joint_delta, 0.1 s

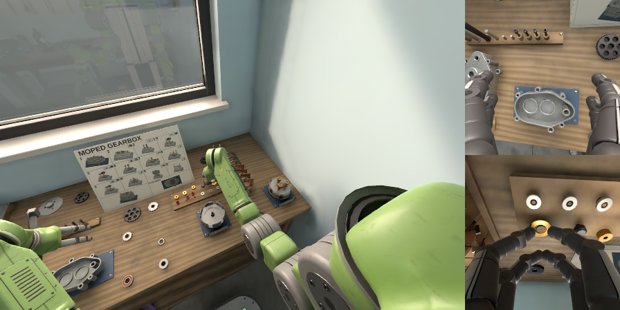R joints -4 8 35 60 151 97 59, 644 -158 44, 37 3 -93, -8 100 0, 15, tips 18 -17 146, 18 15 147, -18 5 146, -18 -6 146. L joints 26 -27 80 64 145 113 -152, 512 393 165, 40 14 -91, 3 -99 -15, 126, tips 18 74 147, 18 -74 147, -18 -74 147, -18 74 147. Torso joints 782. Base. Camera 107 -32 770, 64 -28 -72, -41 -91 0

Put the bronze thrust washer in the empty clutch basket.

R500501501500499502499485t500509497i500484494m500489495r500511494 B500500500
